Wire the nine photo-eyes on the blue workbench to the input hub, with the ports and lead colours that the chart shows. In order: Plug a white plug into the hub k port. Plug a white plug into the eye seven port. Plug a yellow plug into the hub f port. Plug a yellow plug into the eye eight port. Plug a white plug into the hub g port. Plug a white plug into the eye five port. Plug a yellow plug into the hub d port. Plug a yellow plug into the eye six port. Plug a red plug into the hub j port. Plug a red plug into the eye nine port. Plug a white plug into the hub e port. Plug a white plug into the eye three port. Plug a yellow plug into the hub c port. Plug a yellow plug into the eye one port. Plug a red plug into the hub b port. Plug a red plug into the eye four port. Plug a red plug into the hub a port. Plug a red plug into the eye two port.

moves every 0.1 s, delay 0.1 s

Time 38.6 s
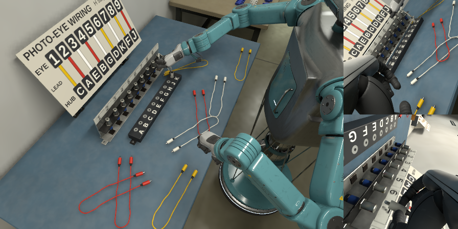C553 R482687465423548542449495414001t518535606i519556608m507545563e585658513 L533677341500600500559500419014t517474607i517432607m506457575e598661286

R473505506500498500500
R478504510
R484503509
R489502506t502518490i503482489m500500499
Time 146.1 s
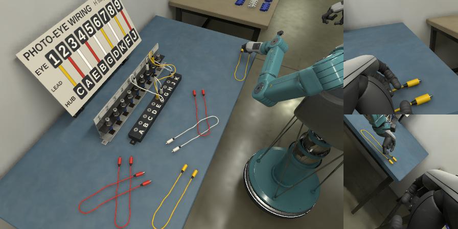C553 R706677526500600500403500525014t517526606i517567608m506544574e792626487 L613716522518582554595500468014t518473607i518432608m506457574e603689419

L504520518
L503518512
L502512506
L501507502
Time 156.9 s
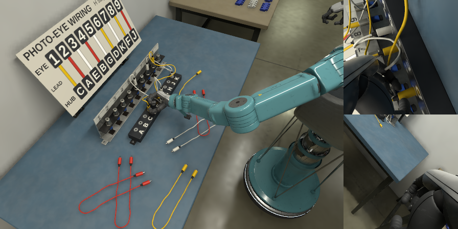C553 R705677526500600500403500525014t517526606i517567608m506544574e792626487 L474711419415547477528504404008t518469607i518435608m507457574e556644358

L513477504
L522479506t500503500i500499500
L531481508
L536482509t500502500i500498500
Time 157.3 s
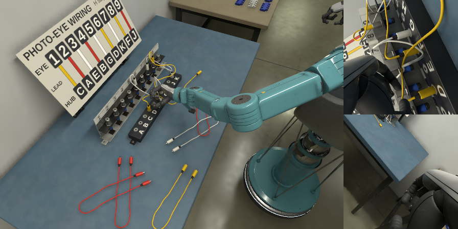C553 R706677526500600500403500525014t517526606i517567608m506544574e792626487 L482701421415547477528504404011t518472606i517435608m507457574e556636354

L535481509i500498500
L529480508
L518482505
L508487502
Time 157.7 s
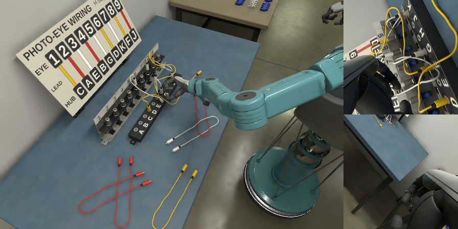C553 R706677526500600500403500525014t517526606i517567608m506544574e792626487 L496693425415547477528504404013t518473606i517433608m507457574e557630352

L502493501
hold
hold
hold
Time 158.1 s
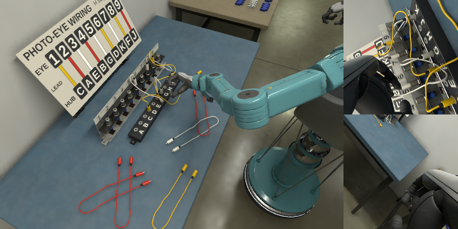C553 R705677526500600500403500525014t517526606i517567608m506544574e792626487 L497690425415547477528504404013t518473606i517433608m507457574e557629352

B499505500
B498514500
B497526500
B495538500
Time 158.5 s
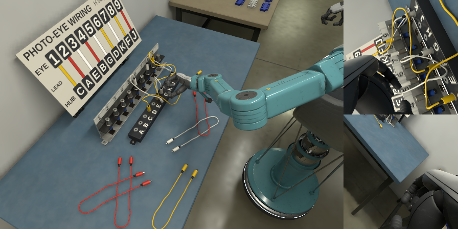C553 R701677523500600500403500525014t517526606i517567608m506544574e787626484 L492690422415547477528504404013t518473606i517433608m507457574e552629348

B493547500
B492554500
B492559500
B492561500
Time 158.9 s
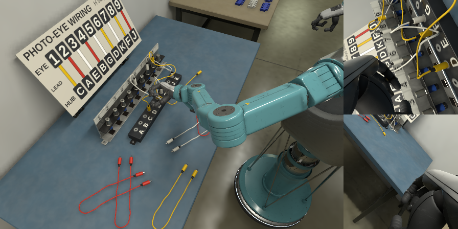C553 R682677508500600500403500525014t517526606i517567608m506544574e768626469 L473690407415547477528504404013t518473606i517433608m507457574e533629333

B492560500
B492557500
B493552500
B494544500
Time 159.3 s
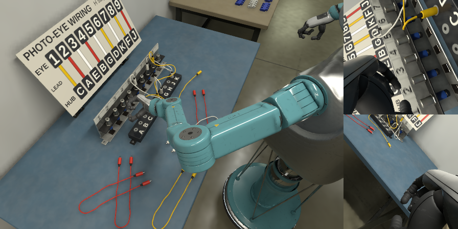C553 R661677492500600500403500525014t517526606i517567608m506544574e747626453 L452690390415547477528504404013t518473606i517433608m507457574e513629317

B496534499
B497522499
B498510500
hold
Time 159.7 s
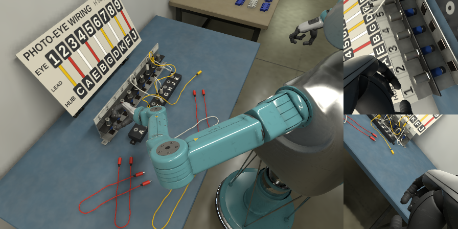C553 R652677485500600500403500525014t517526606i517567608m506544574e739626446 L443690384415548477528504404013t518473606i517433608m507457574e504629311

hold
hold
hold
hold
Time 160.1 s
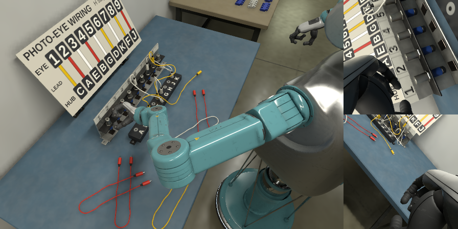C553 R653677485500600500403500525014t517526606i517567608m506544574e739626446 L444690384415547477528504404013t518473606i517433608m507457574e504629311

hold
hold
L504493505501499497500
L509484510502498494500
L514473517503496490500
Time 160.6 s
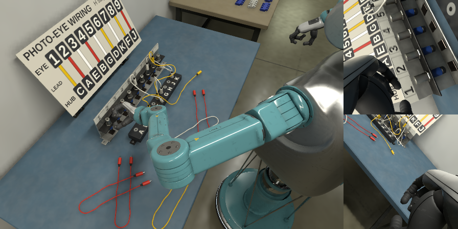C553 R653677485500600500403500525014t517526606i517567608m506544574e739626446 L445688386417550477529504404013t518473606i517433608m507457574e504628311

L519465523504494486500
L522461526505494484500
L523461526506495484500
L524463527506494484500
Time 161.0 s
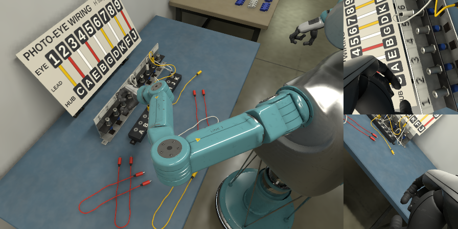C553 R653677485500600500403500525014t517526606i517567608m506544574e739626446 L454673395431567475537504407013t518473606i517433608m507457574e503630314

L526468529507494483500
L528479532508494483500
L530489535508493483500
L532496537508492483500
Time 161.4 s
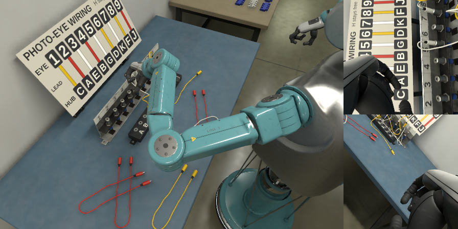C553 R653677485500600500403500525014t517526606i517567608m506544574e739626446 L467663408452585478546503411013t518473606i517433608m507457574e499640330

L533498537509493483500
L533499537510493483500e501512537
L533499536511493483500
L533500537511492484500
